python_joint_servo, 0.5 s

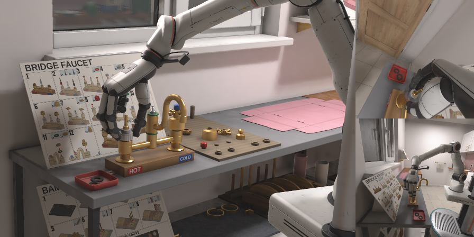R joints -32 25 92 26 62 -101, 511 435 111, -1 0 -100, -6 100 0, 33, tips 21 37 177, 34 93 179, 9 91 179, -14 57 93, -31 55 85. Torso joints 407. Base. Camera -927 921 559, 88 -39 -26, -39 -92 4
arm.servo_j([-0.556, 0.434, 1.601, 0.454, 1.075, -1.771])
arm.gripper.move(0.033)
arm.move_thumb(0.021, 0.037, 0.177)
arm.move_index(0.034, 0.093, 0.179)
arm.move_middle(0.009, 0.091, 0.179)
arm.move_ring(-0.014, 0.057, 0.093)
arm.move_little(-0.031, 0.055, 0.085)
torso.move(0.407)
base.move(0.000, 0.000, 0.000)

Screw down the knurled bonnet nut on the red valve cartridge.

arm.servo_j([-0.634, 0.282, 1.818, 0.429, 0.607, -1.054])
arm.gripper.move(0.015)
arm.move_thumb(0.023, 0.059, 0.172)
arm.move_index(0.032, 0.080, 0.175)
arm.move_middle(0.008, 0.082, 0.175)
arm.move_ring(-0.014, 0.057, 0.086)
arm.move_little(-0.029, 0.057, 0.079)
